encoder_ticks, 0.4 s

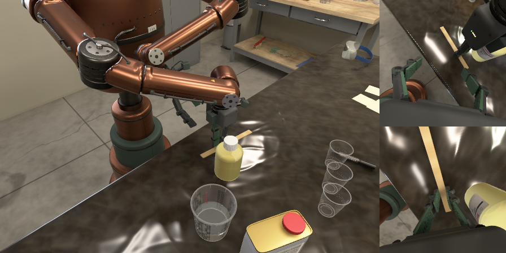R joints 74 19 -79 56 -99 76 150, 585 33 21, 0 0 -100, 99 -14 0, 19. L joints 86 20 -90 101 -121 100 -41, 465 25 101, 45 37 -81, 64 -77 0, 116. Torso joints 537. Camera 1006 -470 673, -57 49 -66, 66 75 -1
2895,2261,1151,2690,922,2912,3756,19,3023,2281,1019,3195,675,3189,1587,116,537

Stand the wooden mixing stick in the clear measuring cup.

2930,2297,1160,2743,936,2953,3772,0,3023,2281,1019,3195,675,3190,1588,116,537
